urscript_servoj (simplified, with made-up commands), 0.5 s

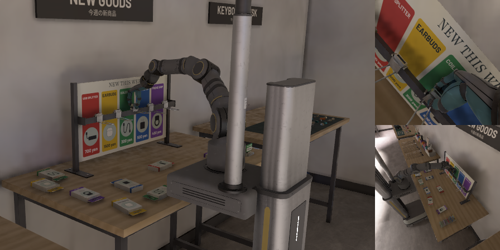R joints 40 51 35 54 -11 44 -23, 659 -184 248, 6 1 -100, 100 6 6, 13, tips 13 25 105, 18 51 105, 4 50 105. Torso joints 575. Base. Camera -682 1275 622, 57 -79 -22, -81 -59 3
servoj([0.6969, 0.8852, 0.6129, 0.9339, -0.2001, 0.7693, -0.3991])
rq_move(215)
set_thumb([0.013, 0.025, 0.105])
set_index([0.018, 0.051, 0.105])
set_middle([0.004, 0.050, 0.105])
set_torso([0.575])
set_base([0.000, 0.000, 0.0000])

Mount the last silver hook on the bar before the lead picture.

servoj([0.7245, 0.9077, 0.6582, 0.9691, -0.2570, 0.7308, -0.3789])
rq_move(255)
set_thumb([0.014, 0.040, 0.100])
set_index([0.018, 0.045, 0.104])
set_middle([0.004, 0.044, 0.102])
set_base([0.000, 0.000, -0.0001])
